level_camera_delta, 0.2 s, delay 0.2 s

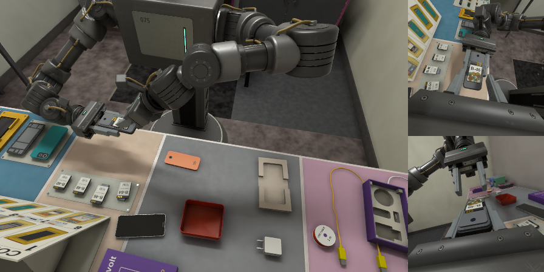R -244 544 439, 97 -1 -26, -26 0 -97, 47. L -209 493 430, -70 69 19, 26 0 96, 48. Base. Camera 670, 1 80 60, 100 -1 0

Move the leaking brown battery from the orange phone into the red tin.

R501500500500500500492 L484502503500500499500 B500500500
